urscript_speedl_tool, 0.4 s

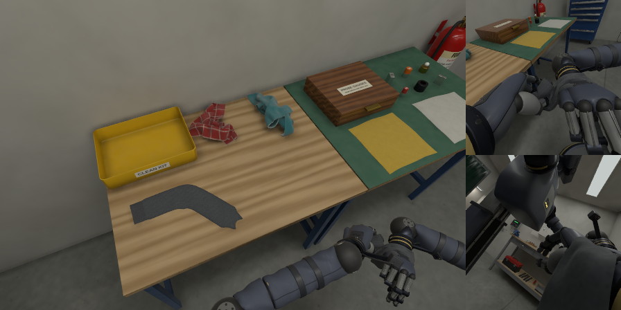R 423 818 108, -47 46 -75, -26 -89 -38, 10, tips 15 35 124, 23 59 125, 6 59 125, -10 40 66, -22 39 60. L 407 826 241, 48 86 -15, -34 3 -94, 4, tips 24 -50 120, 23 -98 126, 5 -40 121, -10 -43 56, -22 -42 51. Base. Camera 875, -1 81 59, 100 1 0

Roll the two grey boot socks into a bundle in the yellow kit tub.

speedl(in_tool([0.001, 0.000, 0.000, 0.00, 0.00, 0.00]), a=5) # right
rq_move(229) # right
set_thumb([0.000, 0.000, 0.000]) # right
set_index([0.000, 0.000, 0.000]) # right
set_middle([0.000, 0.000, 0.000]) # right
set_ring([0.000, 0.000, 0.000]) # right
set_little([0.000, 0.000, 0.000]) # right
speedl(in_tool([0.000, 0.000, 0.000, 0.00, 0.00, 0.00]), a=5) # left
rq_move(223) # left
set_thumb([0.000, 0.000, 0.000]) # left
set_index([0.000, 0.000, 0.000]) # left
set_middle([0.000, -0.001, 0.003]) # left
set_ring([0.000, 0.000, 0.000]) # left
set_little([0.000, 0.000, 0.000]) # left
set_base([-0.007, 0.000, 0.000])
